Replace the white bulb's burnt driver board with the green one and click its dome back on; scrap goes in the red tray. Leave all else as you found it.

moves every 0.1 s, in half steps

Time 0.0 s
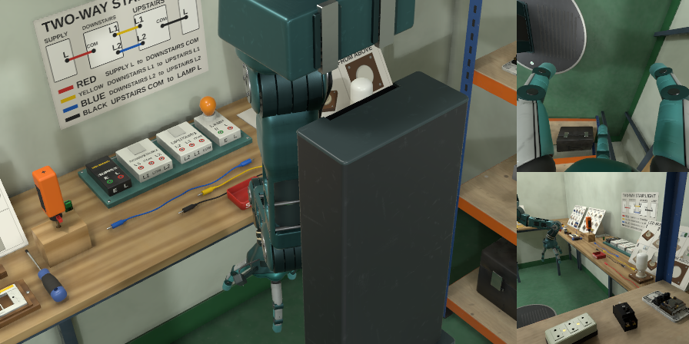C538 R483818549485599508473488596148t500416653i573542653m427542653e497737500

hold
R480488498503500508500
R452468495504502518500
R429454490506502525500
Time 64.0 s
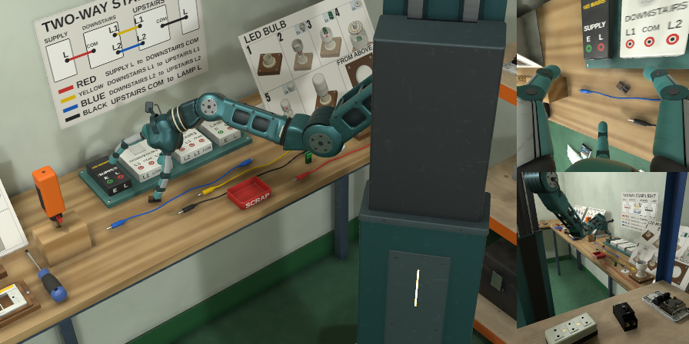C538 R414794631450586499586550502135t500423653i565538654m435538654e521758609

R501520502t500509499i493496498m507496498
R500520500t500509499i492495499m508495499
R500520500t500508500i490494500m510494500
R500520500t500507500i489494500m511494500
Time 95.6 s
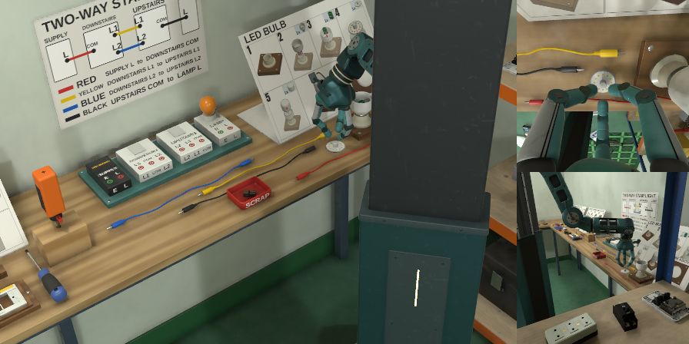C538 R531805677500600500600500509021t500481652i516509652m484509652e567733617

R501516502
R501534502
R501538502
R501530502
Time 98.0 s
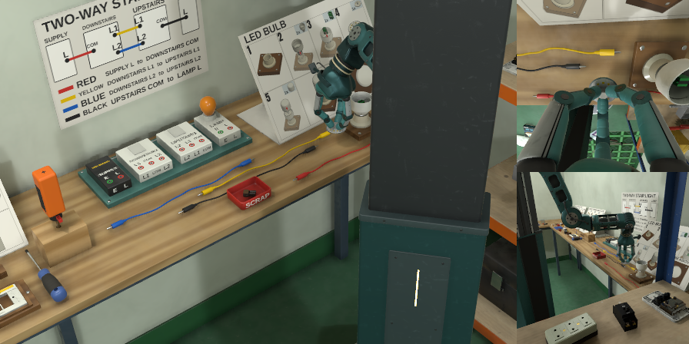C538 R531796678500600501600500509009t500488652i512507653m489506652e567733616

R527414531498500501500i489493493m510494494
R543440555
R557466572
R562484574i489493494
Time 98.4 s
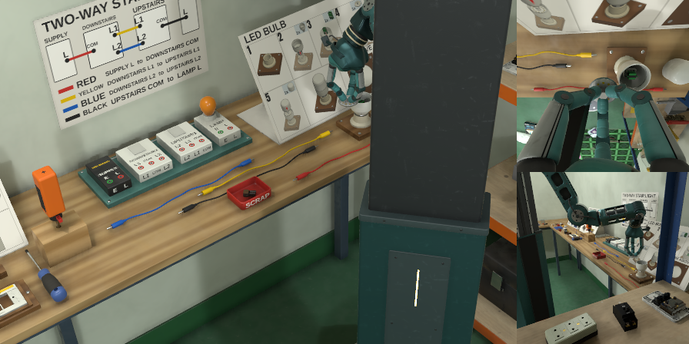C538 R542785690499600500600501509009t500488652i512507652m489506652e569730624

R558494567
R541512548
R523524526
R509526510
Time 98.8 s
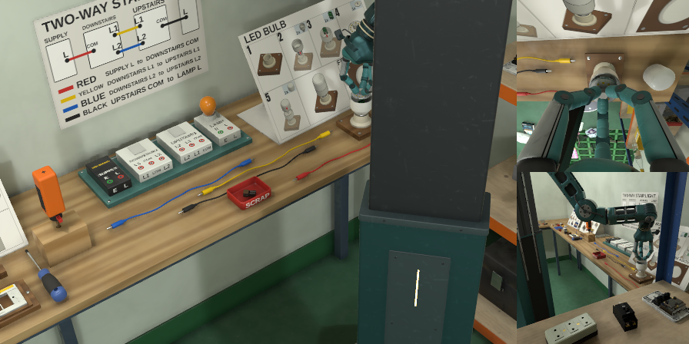C538 R549788699499600499600501509009t500488652i512507652m489506652e572725635

R503522503
R500518500
R498516501t500506497i492494495m507496496
R500512500t500502499i497498499m502499499
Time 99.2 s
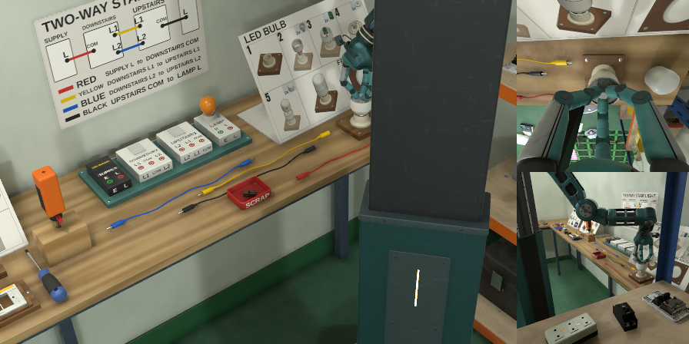C538 R549792699500600500600500509009t500488652i512507652m489506652e572725635

R500504500t500499500i501500500m499500500
Rt500499500i501501500m499501500
Rt500498500i502501500m499501500
Rt500498500m498501500
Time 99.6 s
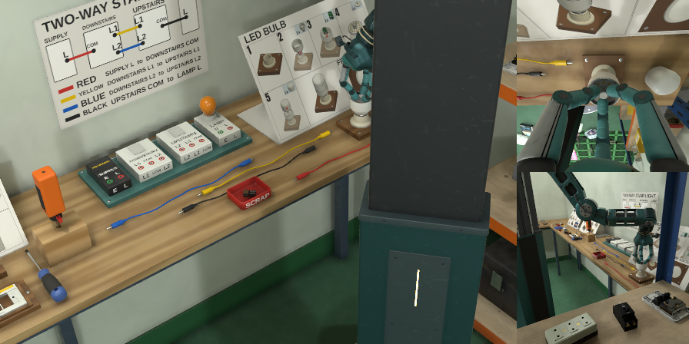C538 R549792699500600500600500509014t500486652i514508653m487507652e572725635

Rt500497500i502501500
hold
Rt500498500
Rm499501500
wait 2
R503480501506494498500
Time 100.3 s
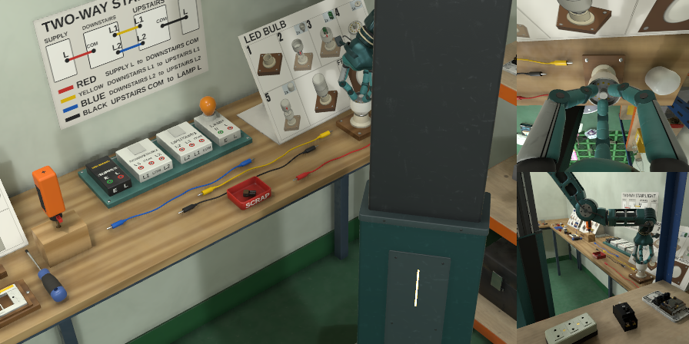C538 R549792699500600500600500509018t500483652i516509653m485509652e572725635

R507460502514490498500t500497500i502501500m497502500
R522462510520486496500t500493500i505503500m494503500
R540476520522484495500t500497500i502501500m498501500
R556490530522484495500t500494500i506503500m495503501
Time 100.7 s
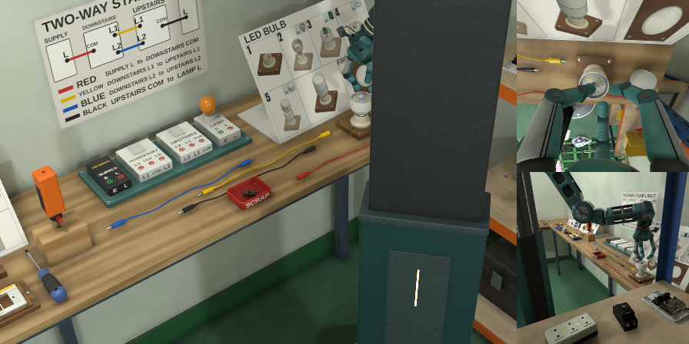C538 R554785702502599513598496518027t500478652i519511653m481511652e573727631

R564500536522484495500t500498500i503501500m498501501
R567506537523484494500t500492500i507504500m493504500
R565508537523484494500t500498500i502501500m498501500
R559514531523484492500t500494500i506503500m494504500
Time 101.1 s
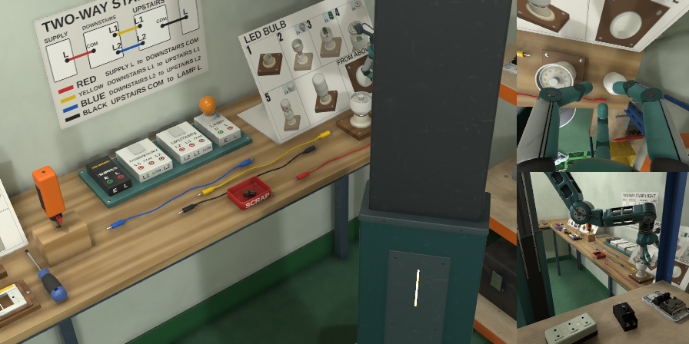C538 R568785710503595530595488528038t500472653i524514653m477513652e578727632

R551522527523484492500t500499500i502501500m498501500
R540540520525482494500t500493500i506504500m493504500
R532554515525482494500t500498500i502501500m498501500
R519558506523484494500t500493500i506503500m494503500
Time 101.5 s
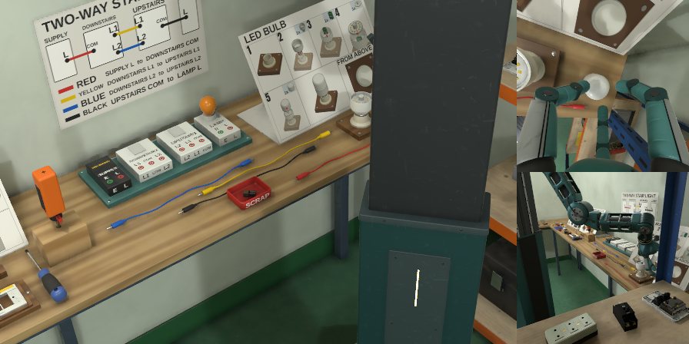C538 R577793715502588547590478537048t500467653i528516653m472516653e581727630

R509550503518488496500t500490500i509505500m491505500
R502530499509494497500t500485500i513508500m487508500
R500510500504498499500t500487500i512507500m487507500
hold
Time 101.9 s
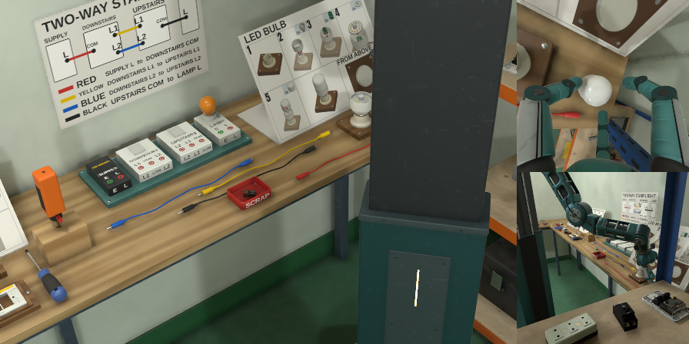C538 R578800716501584554587473540075t500454653i539523653m461523653e582728629

Rt500496500
hold
hold
R502518506t500501500m501500500
